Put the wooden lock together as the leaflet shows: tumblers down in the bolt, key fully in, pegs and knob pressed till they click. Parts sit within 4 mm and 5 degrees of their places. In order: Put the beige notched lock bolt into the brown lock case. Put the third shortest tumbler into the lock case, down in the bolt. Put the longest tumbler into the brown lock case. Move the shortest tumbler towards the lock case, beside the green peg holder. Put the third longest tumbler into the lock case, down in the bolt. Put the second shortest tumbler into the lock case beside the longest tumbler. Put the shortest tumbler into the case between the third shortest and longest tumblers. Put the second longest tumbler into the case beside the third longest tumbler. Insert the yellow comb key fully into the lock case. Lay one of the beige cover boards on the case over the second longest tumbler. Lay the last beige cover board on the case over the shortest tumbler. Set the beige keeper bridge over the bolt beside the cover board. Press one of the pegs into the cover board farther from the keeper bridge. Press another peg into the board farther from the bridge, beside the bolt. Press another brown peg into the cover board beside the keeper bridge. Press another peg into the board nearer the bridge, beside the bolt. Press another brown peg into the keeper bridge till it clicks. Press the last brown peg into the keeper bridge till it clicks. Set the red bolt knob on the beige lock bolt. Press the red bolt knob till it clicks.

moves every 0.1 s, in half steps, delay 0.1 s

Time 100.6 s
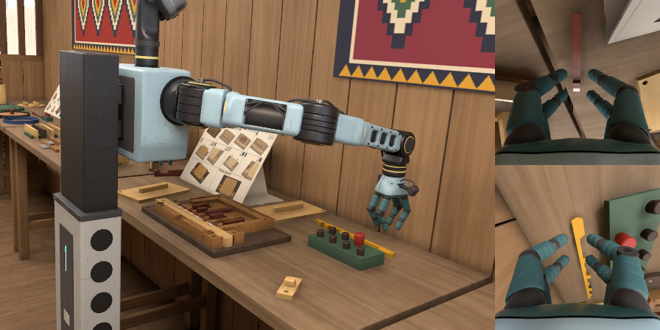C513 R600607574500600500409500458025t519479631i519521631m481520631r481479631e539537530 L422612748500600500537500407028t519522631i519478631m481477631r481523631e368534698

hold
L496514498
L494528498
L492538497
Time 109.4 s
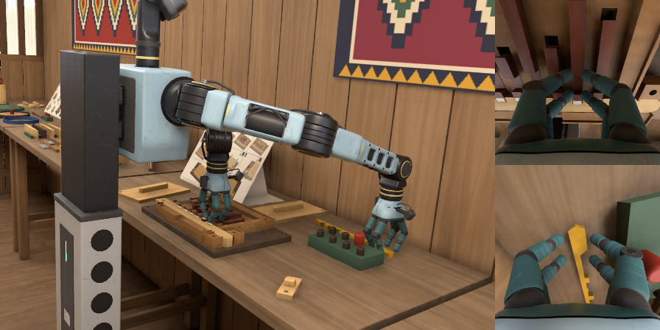C513 R600623574500600500409499458036t519474631i519526631m481526631r481474631e539544534 L482616594499600501559502419009t518512630i519487630m481487631r481512630e464543665

hold
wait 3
R494496502
R494496504
hold
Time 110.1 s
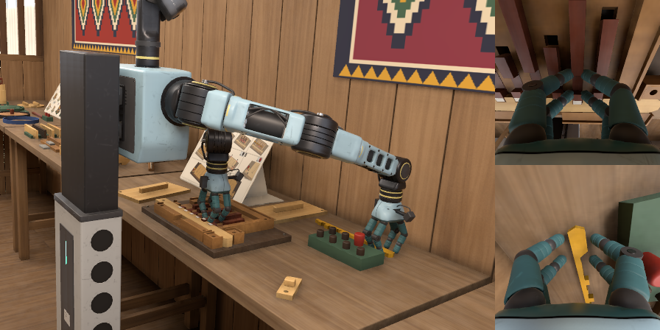C513 R600624574500600500409500458036t519474631i519526631m481526631r481474631e539544534 L482616593499600501559502419009t518512630i519487630m481487631r481512630e464543665

R496496502
hold
hold
R498500498t500504500i500497500m500497500r500504500 Lt500479489i500537473m500536474r500465475
R498502496t500505500i500495500m500496500r500505500 L496502502t500491496i500517491m500517491r500484492
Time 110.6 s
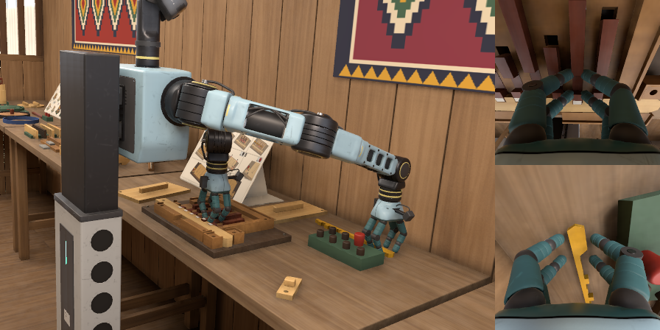C513 R600624575500600500409500458036t519474631i519526631m481526631r481474631e539544534 L482616593499600501559502419009t518512630i519487630m481487631r481512630e464543665

R498504496t500505500r500505500 Lt500501500i500499500m500499500r500501500
Rt500505500i500496500m500496500r500505500 Lt500502500i500497500m500497500r500502500
Rt500505500i500496500m500496500r500505500 Lt500504500i500495500m500495500r500504500
Rt500505500i500496500r500505500 L498494500
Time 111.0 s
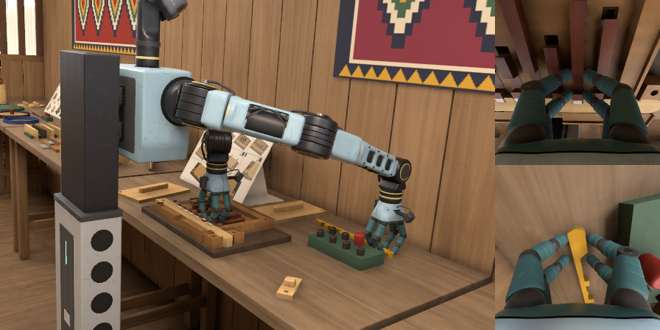C513 R600624574500600500409500458024t519480631i519521631m481522631r481480631e539544534 L482616594499600501559502419014t519515630i519485630m481485631r481515631e464543665

Rt500501500i500499501m500496501r500505500 L498472500
Ri500501500m500496501r500505500 L498446504
Rm500496501r500505500 L493416518i500498500m500497500r500502500
Rm500495500r500505500 L487398537t500502500r500502500
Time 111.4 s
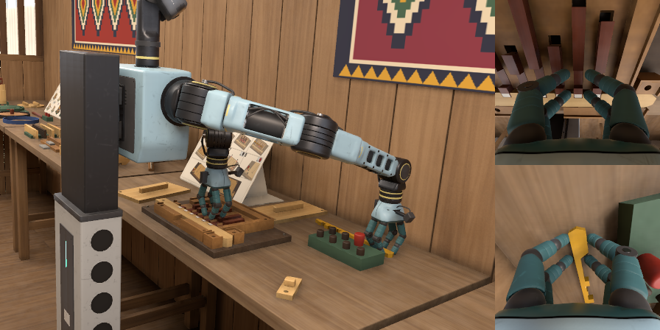C513 R600624574500600500409500458023t519482631i519521632m481518631r481485631e539544534 L482611594499600501559502419020t519518630i519482630m481482631r481518631e464541665

Rm500494500r500505500 L477400575t500502501i500498501
R498492502m500494500r500505500 L468416612t500502501r500502501
R496470502500498500500m500494500r500501500 L461442646t500502501
R490444503500494500500t500506498i500491497m500491496r500509496 L456466663
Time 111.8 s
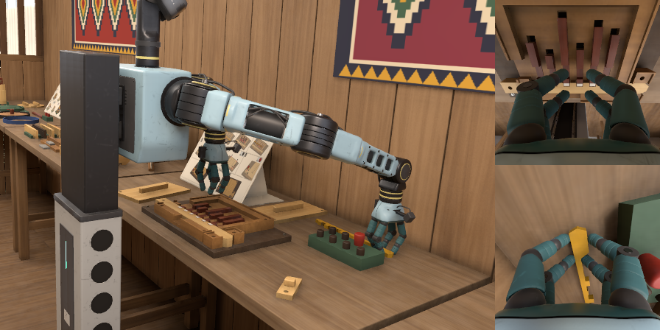C513 R600624574500600500409500458024t519482631i519522631m481513632r481489632e539544534 L479596607500600501559501419024t519520631i519480631m481480631r481520631e459533676

R469420512502482500500t500518492i500473488m500474485r500526485 L452484671
R442412522502468500500t500528485i500460476m500462471r500539470 L449494673502500500500
R409422534500454500500t500529483i500457471m500459467r500542465 L447500675
R384438546500442500500i500457471 L447502675
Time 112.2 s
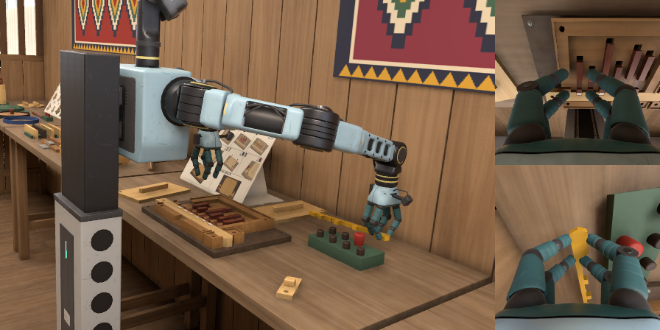C513 R595612577500600500415500448018t519486629i519519630m481510631r481490631e539540528 L472593634500600500559500419025t519521631i519479631m481480631r481521632e437530697

R370460553500434502500t500527485 L449504677
R366476554500428502500e492486475 L449504677e318498521
R368488555500426504500t500526485e497490488 L449504677500500500500e333498504
R370494553500424504500e500496500 L449502673
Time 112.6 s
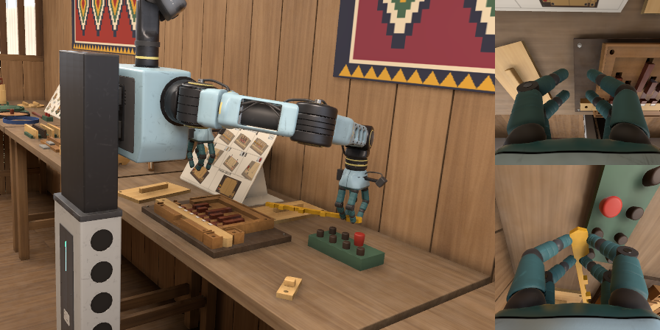C513 R575606585501600500439501420017t519486629i519519630m481510631r481491631e537536520 L464593663500600500559500419025t519521631i519479631m481480631r481521632e406531707

R372498551500422504500e503496508 L452502665
R376500551500422504500 L455502653
R380500550500420504500 L463502622
R382500548500420504500 L474502586
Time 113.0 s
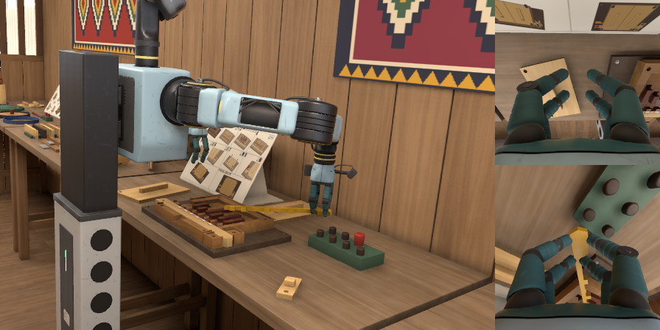C513 R555605594500600500479500402017t519486629i519519630m481510631r481491631e537535520 L457594689501600499559499419025t519521631i519479631m481480631r481521632e384531705

R382500546500420504500 L484502549
R384500546500420504500
R384500546500418502500 L495500508
R386500546500418502500
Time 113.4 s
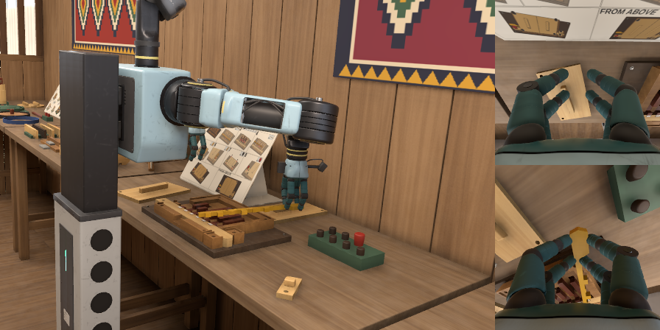C513 R536605602499600499524499403017t519486629i519519630m481510631r481491631e539535526 L455594697500600500559500419025t519521631i519479631m481480631r481521632e379532703

R386500546500420502500
R386500546500420504500
R386500546500420502500t500526486i500456470e506502585
R386498546500420502500e501500592
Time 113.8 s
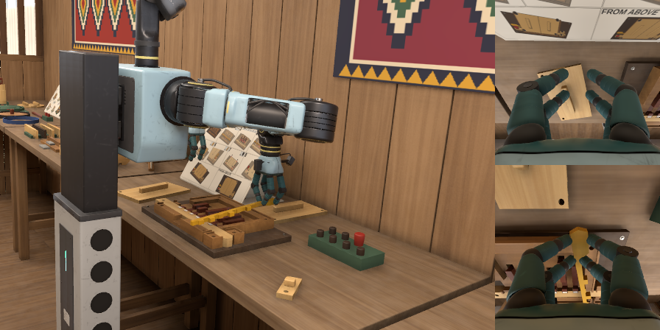C513 R518605610499600498564499424017t519486629i519519630m481510631r481491631e541537537 L455594698500600500559500419025t519521631i519479631m481480631r481521632e379532703

R384498546500420502500e495500602
R382498546500422502500
R380500548500422502500
R378500547500424502500
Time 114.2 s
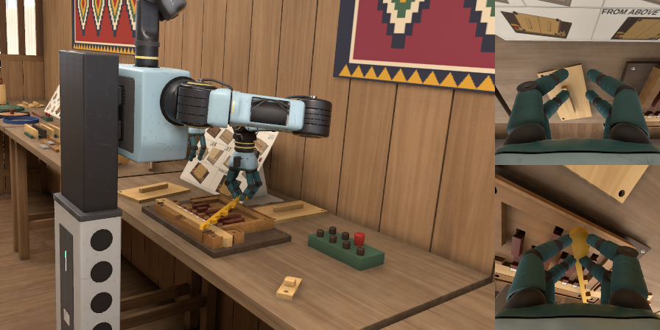C513 R499605618500600497591499460017t519486629i519519630m481510631r481491631e540537554 L455594698500600500559500419025t519521631i519479631m481480631r481521632e379532703

R374500549500424502500
R370498551500426502500
R366498554500428502500
R364500556500430500500
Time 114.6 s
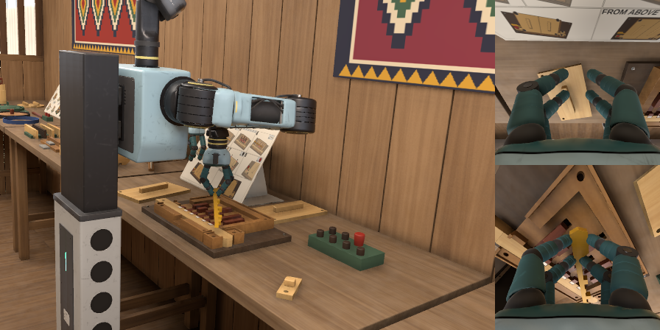C513 R478606626501600496600499502017t519486629i519519630m481510631r481491631e534538574 L455594698500600500559500419025t519521631i519479631m481480631r481521632e379532703

R366502554500438500500
R372504549502446500500
R395506541502460502500
R424508529502472502500
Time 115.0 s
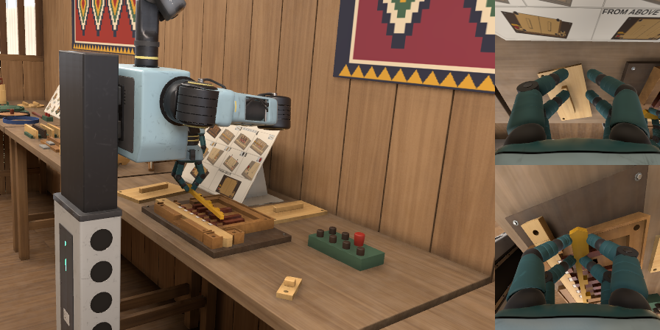C513 R457606636503600496593499536017t519486629i519519630m481510631r481491631e519540593 L455594698500600500559500419025t519521631i519479631m481480631r481521632e379532703

R457512517502484502500
R479512507
R492510501
hold
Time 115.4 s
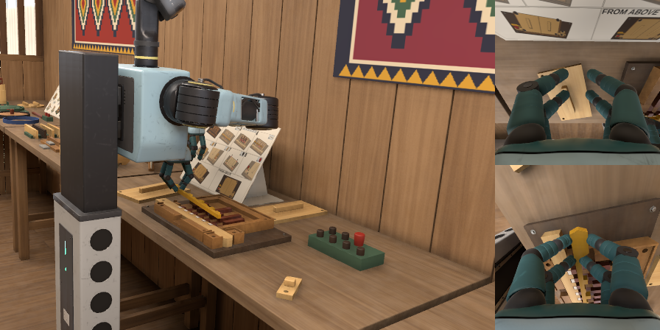C513 R449608639503600497589499545017t519486629i519519630m481510631r481491631e512541599 L455594698500600500559500419025t519521631i519479631m481480631r481521632e379532703

hold
hold
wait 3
R502500494 L502498496
L502498494
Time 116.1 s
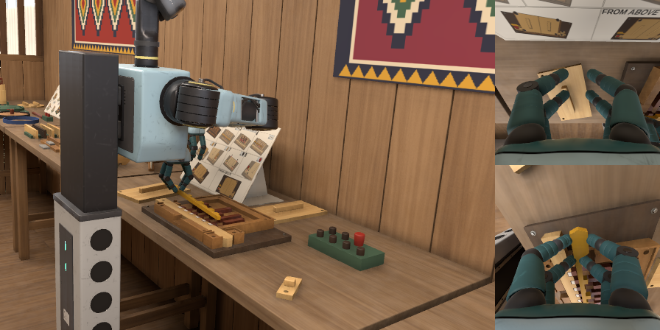C513 R449609639502600497589499545017t519486629i519519630m481510631r481491631e511541599 L455594698500600500559500419025t519521631i519479631m481480631r481521632e379532703

hold
R502500496i500456469 L500498496
hold
hold
hold
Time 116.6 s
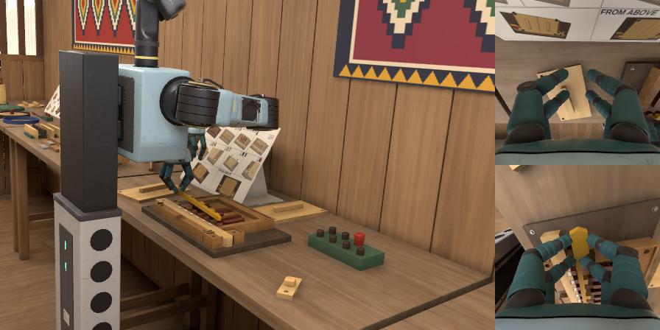C513 R450609638502600497589499545017t519486629i519519630m481510631r481491631e512541599 L455594697500600500559500419025t519521631i519479631m481480631r481521632e379532703

R496504496498494498500
R494508494496488496500
R494514494496488496500
R496518494
R498524496
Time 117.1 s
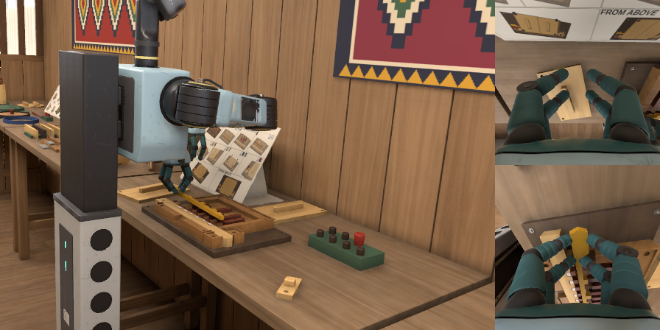C513 R449610638504600496587499549017t519486629i519519630m481510631r481491631e510542600 L455594697500600500559500419025t519521631i519479631m481480631r481521632e379532703

R500526496
R500524496t500525487i500456468
R500522496
R505516492
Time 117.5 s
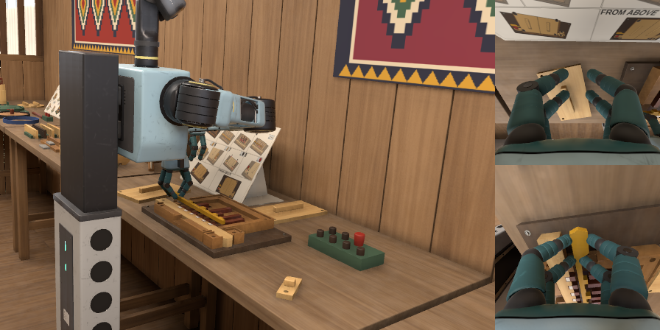C513 R449614638504600495587499550017t518486629i519519630m481510631r481491631e510543600 L455594697500600500559500419025t519521631i519479631m481480631r481521632e379532703

R505510490
R505504490
hold
hold
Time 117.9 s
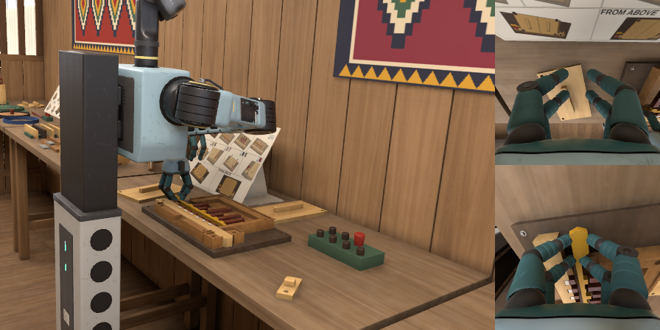C513 R450616637504600496587498550017t518486629i519519630m481510631r481491631e510544600 L455594697500600500559500419025t519521631i519479631m481480631r481521632e379532703

hold
Rt500520491i500464479m500468478r500534476
R500500498t500507497i500486495m500488494r500513494
Rt500499500i500501500m500501500r500499500
Rt500497500i500503500m500503500r500497500
Rt500495500i500505500m500505500r500495500
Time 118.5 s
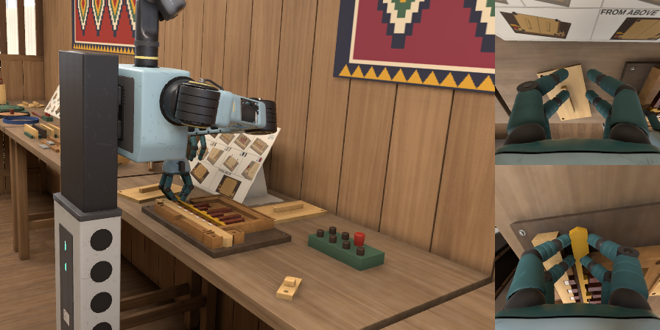C513 R450617637504600495587498550021t518484630i519521631m481512631r481489631e510544599 L455594697500600500559500419025t519521631i519479631m481480631r481521632e379532703

Rt500490500i500508500m500514499r500485499
Rt500492501i500508500m500513500r500486500
Rt500492501i500502500m500509500r500489500
R496500494t500493502i500497500r500490501
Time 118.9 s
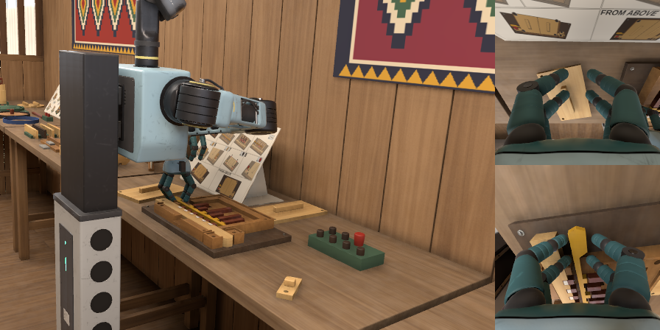C513 R450617637505600495587498550034t518478629i519528631m481522630r481482630e510544599 L455594697500600500559500419025t519521631i519479631m481480631r481521632e379532703

Rt500493502r500490502
Rt500492502m500504501r500489502
R494498494t500492502m500505501r500488502
R494480494t500491502m500506501r500487502
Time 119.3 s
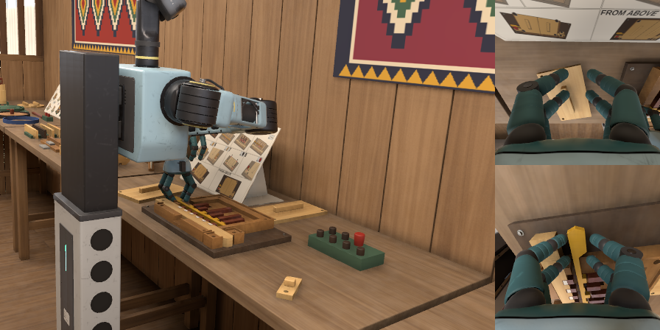C513 R451617637505600495587498550032t518477630i519525631m481522630r481481630e511544599 L455594698500600500559500419025t519521631i519479631m481480631r481521632e379532703

R498458494r500486502
R512444497500506500500t500491501m500506501r500486502
R538444501500514500500t500494501m500501500r500494501
R578454510500528500500t500503500m500498500r500504500
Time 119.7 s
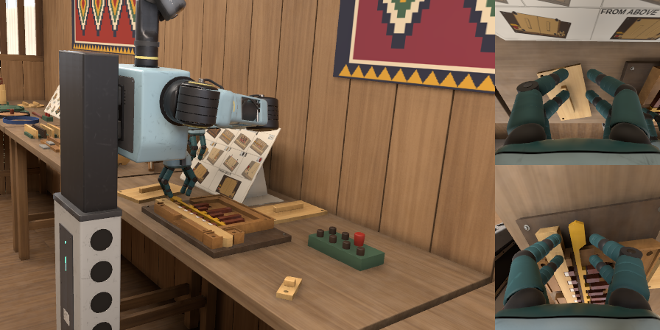C513 R451610637504600495587498548040t518469632i519525631m481527631r481468632e512542599 L455594697500600500559500419025t519521631i519479631m481480631r481521632e379532703

R613466516502542500500t500506500r500507500
R637476518502556500500t500507499r500507500
R649484519502566500500
R651492519502572500500
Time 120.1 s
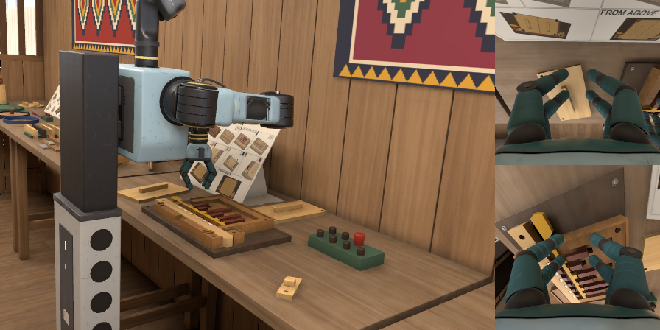C513 R469605640502600495597499526035t518474632i519525631m481525631r481474632e521538591 L455594697500600500559500419025t519521631i519479631m481480631r481521632e379532703

R651496519504576500500
R651498519504580498500
R649498519504582498500
R649500519504580498500
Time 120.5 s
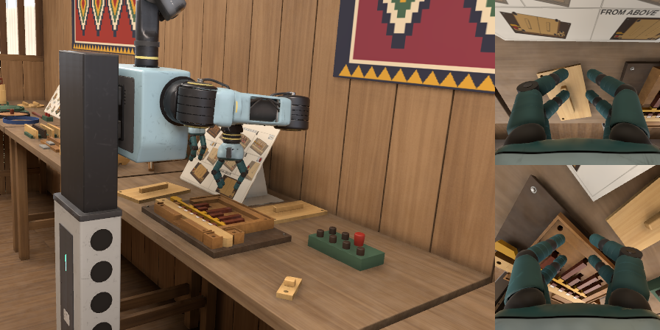C513 R494604643500600496598499483034t518475631i519525631m481525631r481475632e530537580 L455594697500600500559500419025t519521631i519479631m481480631r481521632e379532703

R651500519504580498500
R653504519504576498500
R653508519504572496500
R643516518504562496500
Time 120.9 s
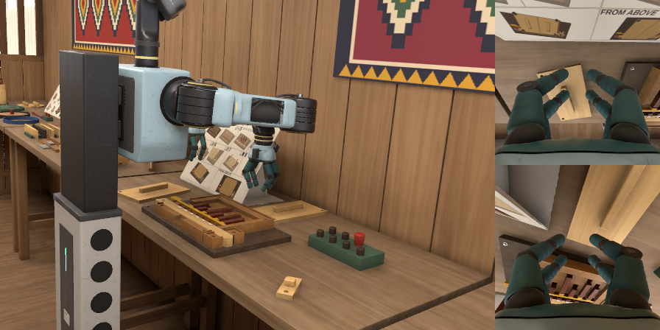C513 R519605647499600498581500441034t518475631i519525631m481525631r481475632e534538574 L455594697500600500559500419025t519521631i519479631m481480631r481521632e379532703

R627524515502550496500
R591530511502534496500
R558532506502522496500
R528522502
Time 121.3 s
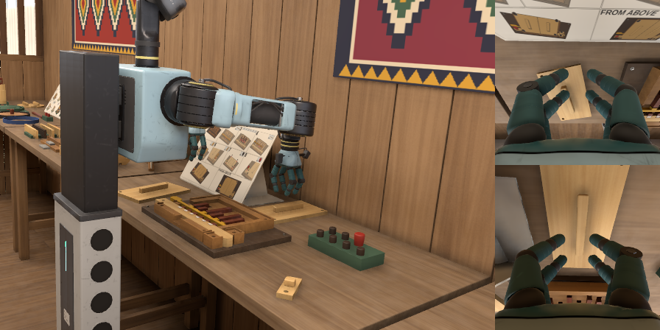C513 R538609650499600499562500422034t518475631i519525631m481525631r481475632e533540574 L455594697500600500559500419025t519521631i519479631m481480631r481521632e379532703

R510512501
hold
hold
R498500498500500500500
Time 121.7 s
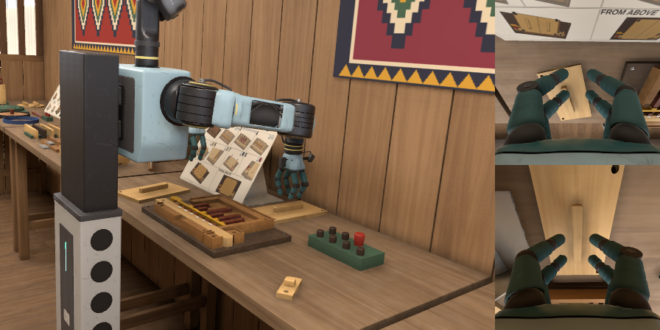C513 R541611650501600500560500420034t518475631i519525631m481525631r481475632e533541575 L455594697500600500559500419025t519521631i519479631m481480631r481521632e379532703

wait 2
R500514496t500503499i500498500m500497499r500505499
R500530496t500507498i500491498m500490497r500511497
R500540498t500503500i500497500m500496500r500505499
R498542498t500506499i500491498m500490498r500510497
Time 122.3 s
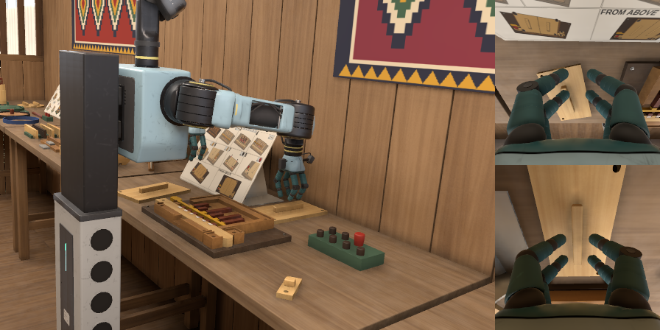C513 R541613650500600500559500420029t518478630i519523630m481522630r481479631e532542575 L455594697500600500559500419025t519521631i519479631m481480631r481521632e379532703

R498538498t500497501i500503501m500503501r500495501
R498532496m500504501r500495501
Rt500496501
Ri500503501
